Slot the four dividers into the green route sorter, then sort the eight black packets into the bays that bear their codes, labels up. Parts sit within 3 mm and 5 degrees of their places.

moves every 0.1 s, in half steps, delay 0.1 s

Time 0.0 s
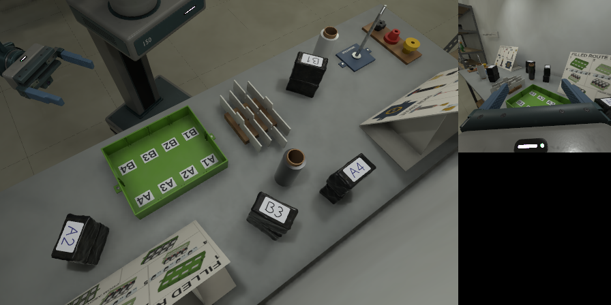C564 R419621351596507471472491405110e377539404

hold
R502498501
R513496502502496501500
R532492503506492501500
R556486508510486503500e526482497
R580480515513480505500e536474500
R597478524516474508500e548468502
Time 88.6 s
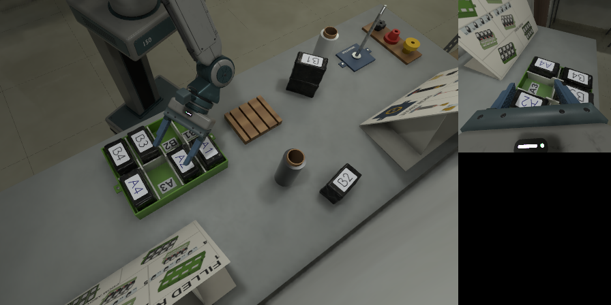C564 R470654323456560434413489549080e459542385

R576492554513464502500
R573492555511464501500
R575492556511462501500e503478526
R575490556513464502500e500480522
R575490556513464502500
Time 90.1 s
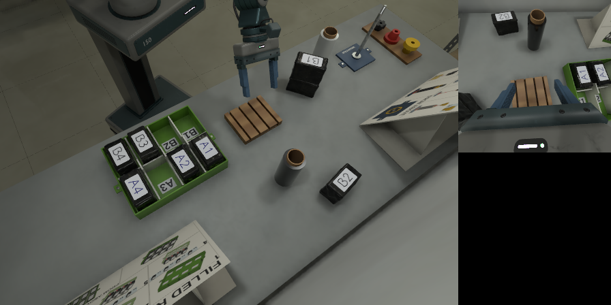C564 R528646369520580444415485449080e465529404

R572490561513462502500
R572490561513462500500
R572490561513462500500
R571490563511464501500
R571490563511464501500
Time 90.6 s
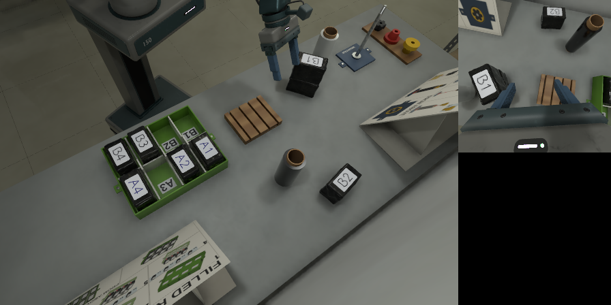C564 R549643387536586464439492421080e468530405

R568492561513464502500e513524473
R565490557513466502500e513530466
R555492550509470500500e513530471
R541494539507478499500e511524479
R522496522504486500500
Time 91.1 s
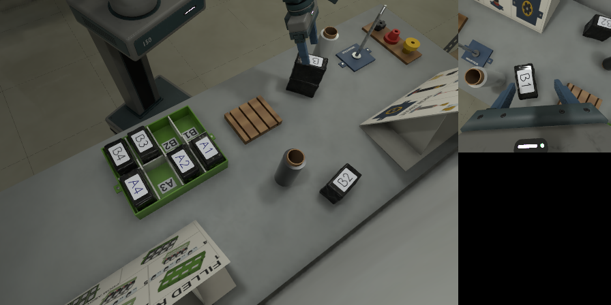C564 R564641400542589482463498407080e471536400

R509498509
hold
hold
hold
R503514499
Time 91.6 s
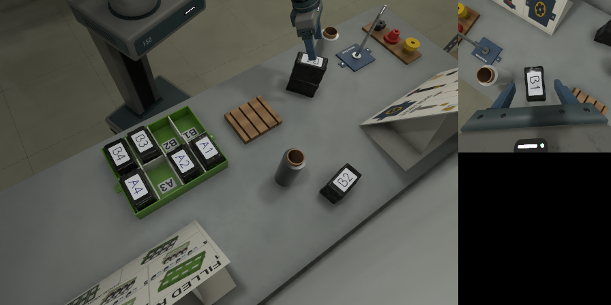C564 R567641403543589486469500405080e472537398

R507530499
R509540500
R507540499
R503536499
R503532499
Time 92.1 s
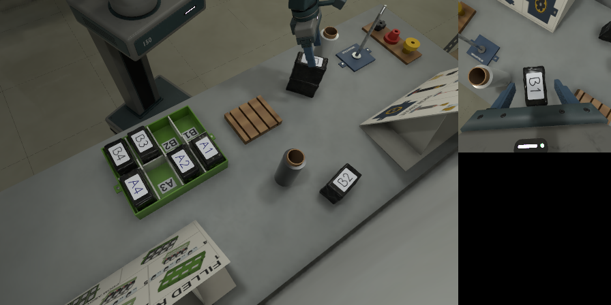C564 R569648403543589486469500405080e477541397

R503526499
R501522498
R500512500
hold
hold
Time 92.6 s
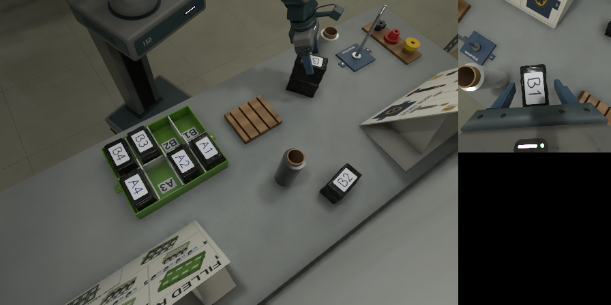C564 R569654403543589486469500405080e480544397

R498500499500500500461
hold
hold
hold
hold
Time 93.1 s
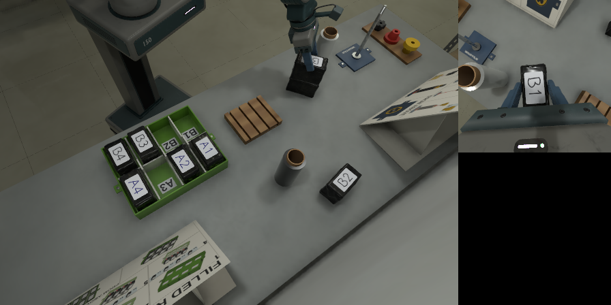C564 R569654403543589486469500405053e480544397

hold
R498482499
R491464496
R470460485500506500500
R443470471500512500500
R418484459500516500500
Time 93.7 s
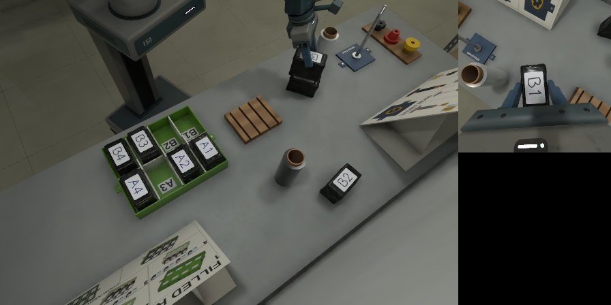C564 R565649401543589485466500406053e476540398

R402494451500520500500e443456511
R395498450500522500500e442460513
R395498450500522500500
R395498450500522500500
R395500450500522500500
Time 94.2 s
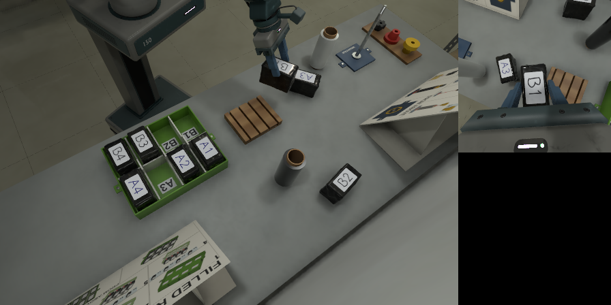C564 R540647388540589477450501413053e461529401

R394500449500520500500
R394500449499520502500e442480504
R394500449500522500500
R395500450500522500500
R395500450500522500500
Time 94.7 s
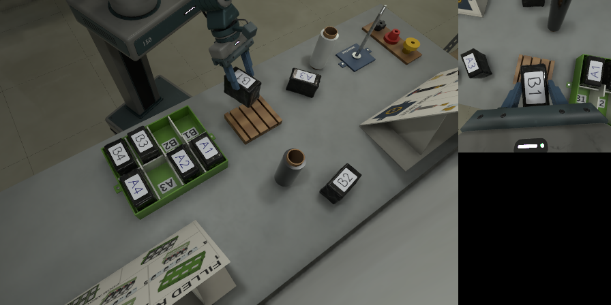C564 R509647374534589470433501426053e443522404

R395498450500522500500
R395500451500520500500
R395500450499520502500
R399502451499522502500
R410510457500520500500
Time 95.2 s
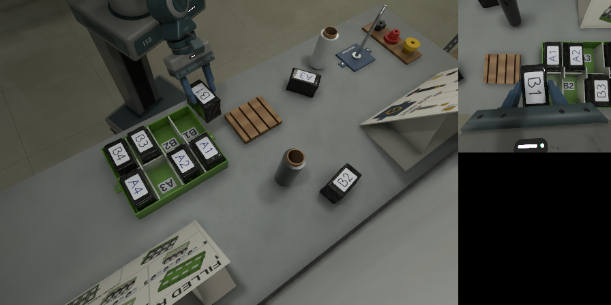C564 R482648360528589464420500440053e428520406

R441524475500512500500
R474532489
R496524498
hold
hold
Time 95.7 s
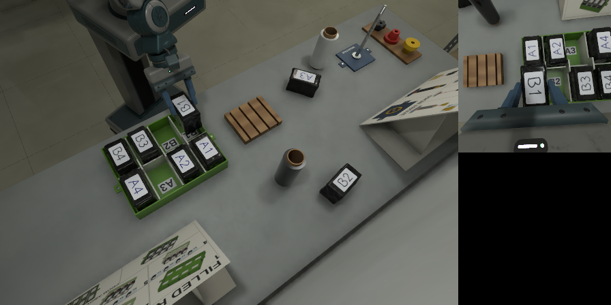C564 R474653357526589462417500444053e421524399

hold
R499514502
R498532504
R498546504
R499552502
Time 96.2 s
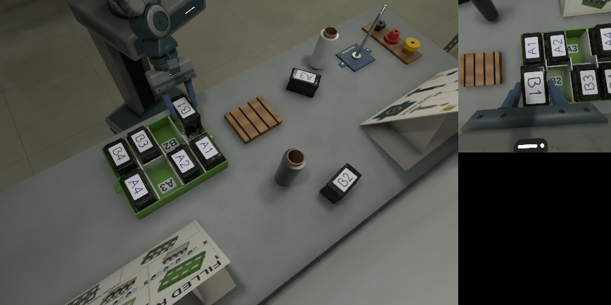C564 R474657357526589462417500444053e419527395

R499550502
R500542500
R500530500e485538468
R499520502
R499512502
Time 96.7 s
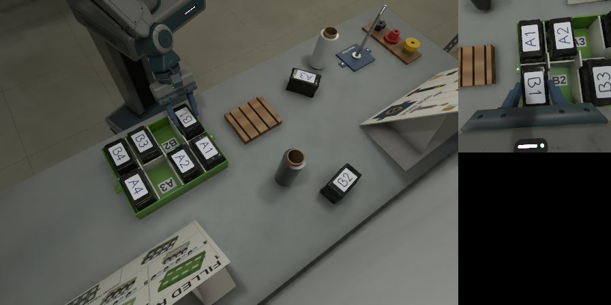C564 R474668357526589462417500444053e414540382

R500508500
hold
hold
R500500500500500500500
hold
hold
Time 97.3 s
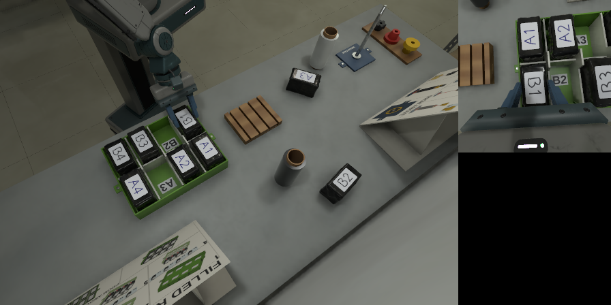C564 R474669357525589462417500445053e414542380

hold
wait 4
R500500500500500500510
R500500500500500500508
hold
R500496500
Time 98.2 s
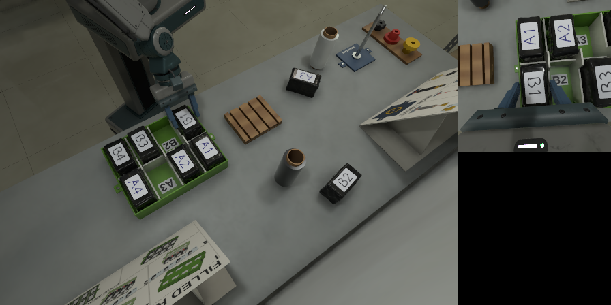C564 R474669357525589462417500444061e414542380

R500490500
R500482500
R500474500
R505462498
R513450496
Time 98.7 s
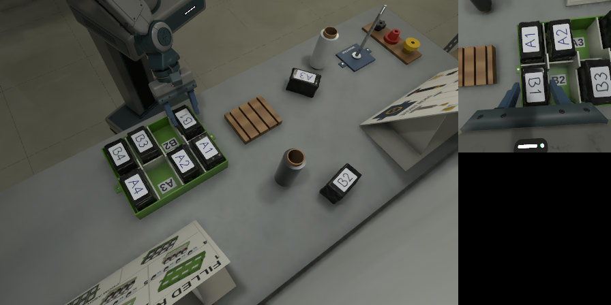C564 R474665357525589462417500444061e415538383

R536448487499498497500
R563454473497496496540
R585460464496496496540
R599462460493496496537
R603462460493496496500
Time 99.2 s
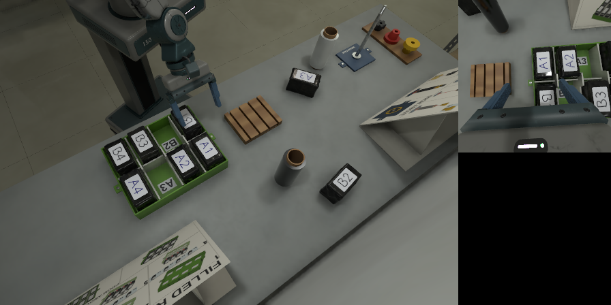C564 R491652350529587460418501442110e430528394

R603466460496496496500
R604468458496494496500
R604470458493494496500e558514496
R606474459493494496500e547524483
R605478456496496496500
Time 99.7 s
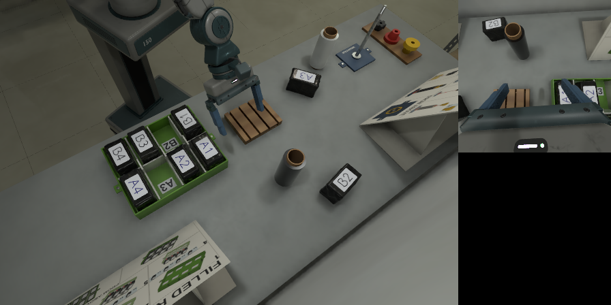C564 R519644340534584458421501438110e447530394

R605480456496496496500
R607482457494494495500
R608486458494494495500
R608488458494496495500
R608492458494496495500
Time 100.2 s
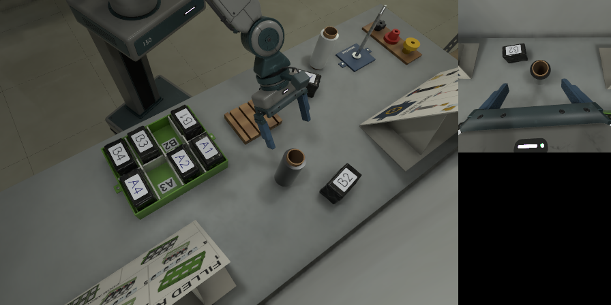C564 R546640329539581456424501435110e458542385

R608496458493494496500
R608502458493494496500
R607506457492494494500
R597520464492494494500
R578540470
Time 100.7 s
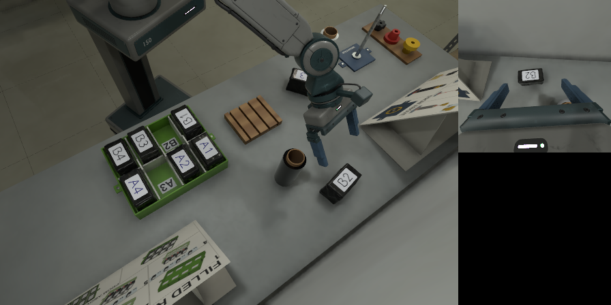C564 R574641319544577454427501431110e474562378

R554558478495498497500
R530568486
R511564492
R504554497
R500536500
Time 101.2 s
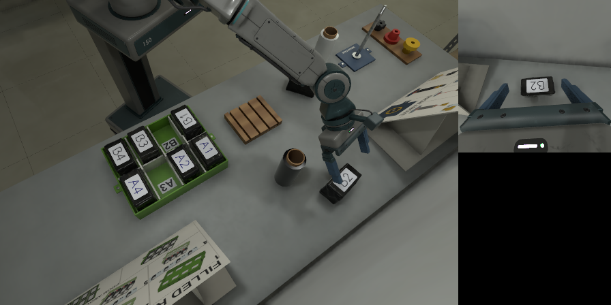C564 R582655315545576453428500431110e482576377

hold
hold
hold
R501502498
R504512491
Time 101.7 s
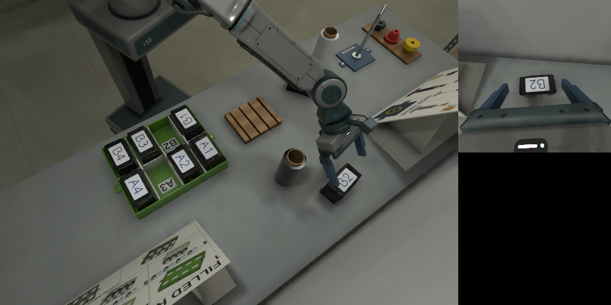C564 R582658315546575452428500431110e483578377

R507524486
R509532482
R507534486
R504532491
R504528496
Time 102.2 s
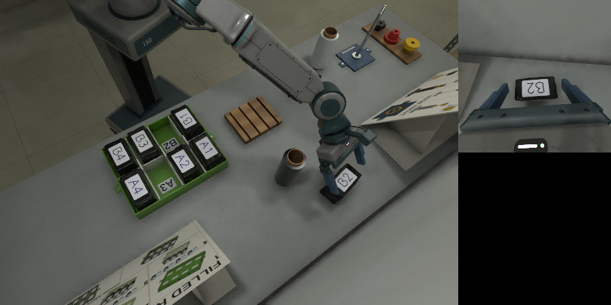C564 R583666311545575453428500431110e485587376

R504526497
R502522496
hold
R500502500
hold
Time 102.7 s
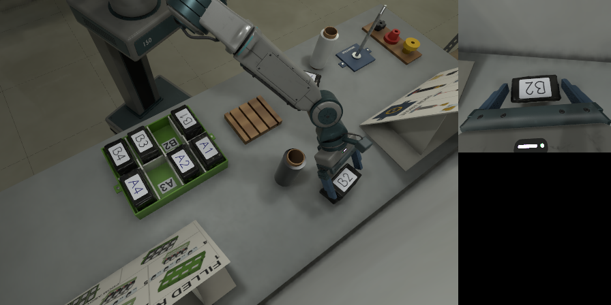C564 R584670311546575453428500431110e486591377

R500500500502500501473
hold
hold
hold
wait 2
R500482500
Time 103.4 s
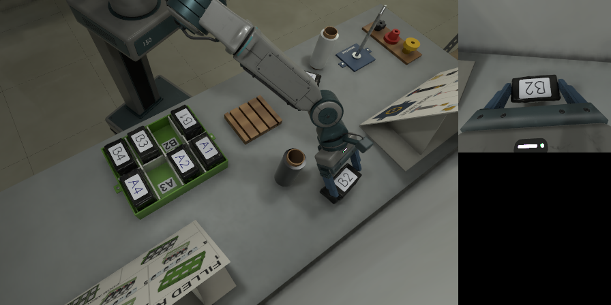C564 R584670311545576453428500431097e486591376

R500460500
R500432500
R499418502
R497410501
R493412501
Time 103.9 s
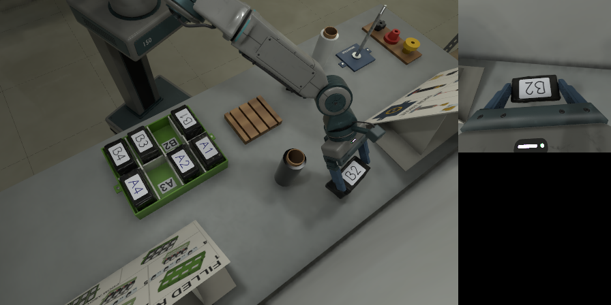C564 R584656311545576453428500431097e484584376

R485414504
R474414507500504500500
R459412511500516500500
R443412511500528500500
R429418516500536500500
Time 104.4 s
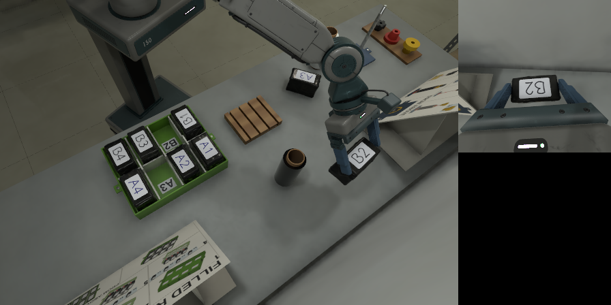C564 R577633313542576450423500436097e477567378

R418422517500538500500
R410428519500538500500
R404434521500538500500
R403442523501538503500
R405450524501538503500
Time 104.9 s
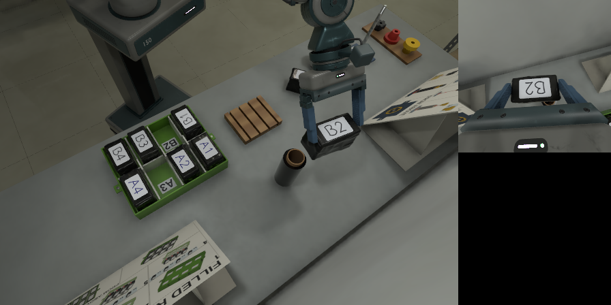C564 R555615318524575439407501464097e468543389

R403456523500540500500
R402462525500540500500
R400466526502540501500
R399474527502540501500
R401480528500540500500
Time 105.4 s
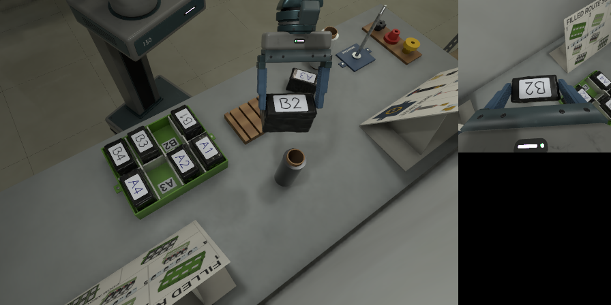C564 R527604325500576435400501502097e457526404

R401488528499540502500
R401496528501540503500
R401502528502540501500
R402508529502540501500
R404514530500540500500e478486516
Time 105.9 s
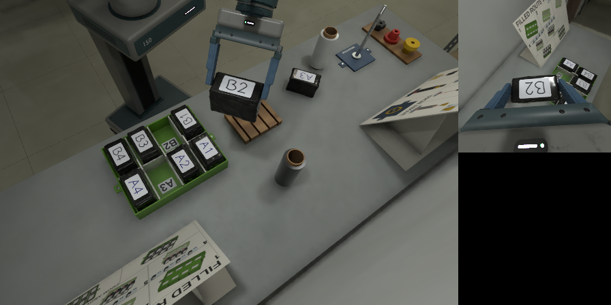C564 R504603332479576438405501533097e452520411

R404522530500540500500
R401528528502540501500
R402536531501540503500
R403542532499540502500
R408550532500540500500
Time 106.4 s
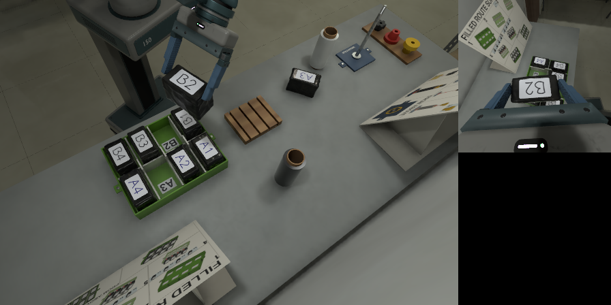C564 R479610340459575449423500564097e447517415

R416556529500538500500
R432562524502532501500
R448566519502526501500
R462568512500516500500
R473570509
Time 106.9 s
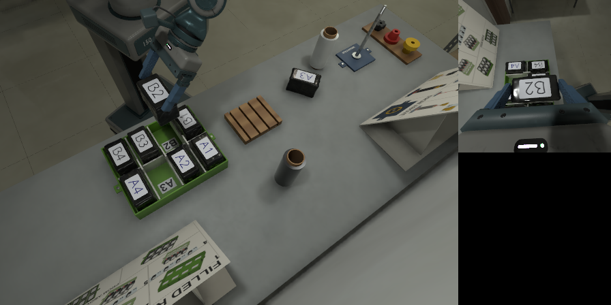C564 R460628346446576464445500583097e448520409

R486570506e513528457
R494572504
R497574501
R500572500
R502560501
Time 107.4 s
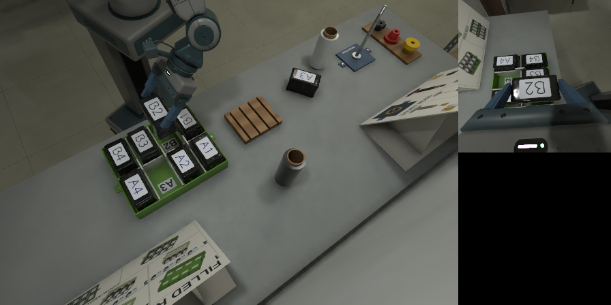C564 R457647347446576464445500584097e453529398

R500546500
R500524500
hold
hold
hold
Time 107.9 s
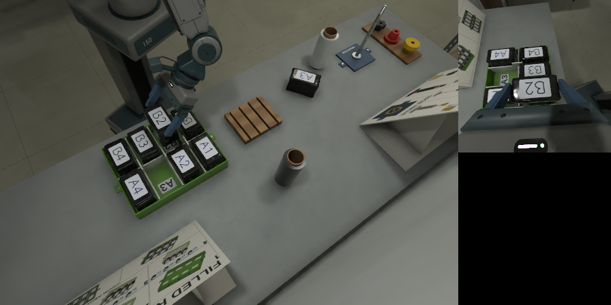C564 R458653347446576464445501584097e455532394

R502516501499498502500
R501534503
R501548503
R500552500e516536468
R500552500e515536470
